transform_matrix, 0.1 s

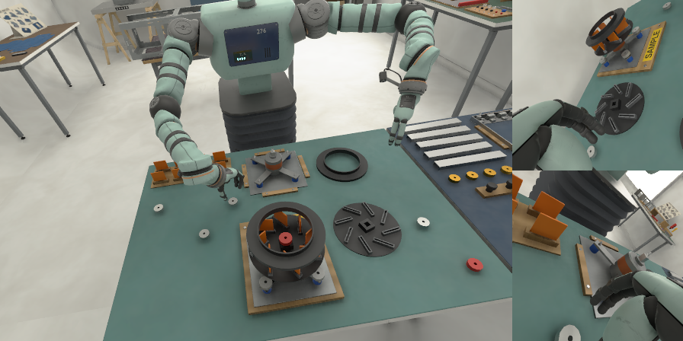R 522 -149 53, -1 1 -100, -71 70 1, 47, tips 13 9 104, 20 69 106, 5 69 105. L 531 332 172, -1 0 -100, -86 51 0, 48, tips 12 -9 104, 20 -69 105, 5 -69 106. Base. Camera 1098 -89 644, -74 3 -67, 13 99 -10
right matrix: -0.703 -0.711 -0.009 0.522 -0.711 0.703 0.005 -0.149 0.003 0.010 -1.000 0.053; gripper: 0.047; thumb: 0.013 0.009 0.104; index: 0.020 0.069 0.106; middle: 0.005 0.069 0.105
left matrix: -0.507 -0.862 -0.005 0.531 -0.862 0.507 0.000 0.332 0.003 0.004 -1.000 0.172; gripper: 0.048; thumb: 0.012 -0.009 0.104; index: 0.020 -0.069 0.105; middle: 0.005 -0.069 0.106
base: 0.000 0.000 0.000

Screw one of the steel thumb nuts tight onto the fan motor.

right matrix: -0.713 -0.701 -0.002 0.529 -0.701 0.713 0.000 -0.152 0.002 0.002 -1.000 0.041; thumb: 0.013 0.010 0.104; middle: 0.006 0.069 0.105
left matrix: -0.507 -0.862 -0.005 0.531 -0.862 0.507 -0.001 0.332 0.003 0.004 -1.000 0.172; middle: 0.005 -0.070 0.106
